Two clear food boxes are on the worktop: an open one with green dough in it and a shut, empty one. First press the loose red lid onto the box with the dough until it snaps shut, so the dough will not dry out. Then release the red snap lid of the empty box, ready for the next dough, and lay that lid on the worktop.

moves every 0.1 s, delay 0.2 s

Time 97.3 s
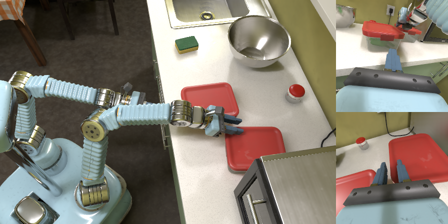C558 R562728381592540500500499400030e434735386 L495739404598505481481500402000e358728423

hold
hold
R497499499500499500500
R488499498500497500500e487492490
R478499496500494500500e477488483
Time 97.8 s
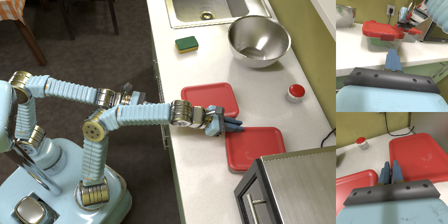C558 R562728381591541500500500400011e434735386 L495739404598505481481500402000e358728423

R472499494500492501500
R472499494500491501500 L501499497
R473499495500491500500 L511499483e513500482
R473499495500492500500 L522499467e523502466
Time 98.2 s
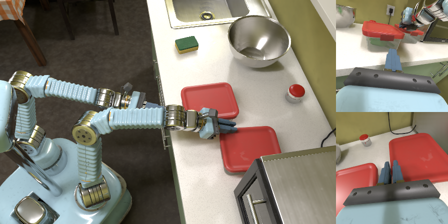C558 R555728380591541507508500400011e426731380 L495739404598505481481500402000e358728423

R474499494500492500500 L528498457e529505457
R474499495500492500500 L530498457e530509457
R474500495500492500500 L530498462e531512466
R474500495500492501500 L530498469e532515476
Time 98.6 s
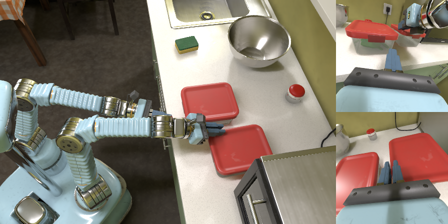C558 R544728378590540518520500402011e415727371 L503739393598506481481500402000e366729412

R474500495500492501500 L530498478
R474500494500492501500 L529498483
R474500494500492500500 L524498487
R476500495500492500500 L517498489
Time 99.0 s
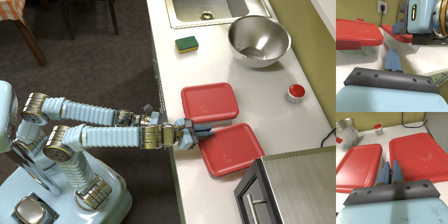C558 R534728376587540529531500405011e406727363 L515739380598506481481500402000e378734402

R483500496 L509498493
R493500498499498501500
hold
hold
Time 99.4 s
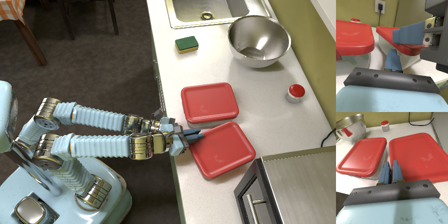C558 R525728374584540538541500409011e399727356 L523739376598506481481500402000e387740401

hold
R499499500 L499498498
R499498500 L500498497
R498498500 L500498497
R498498501 L500499497
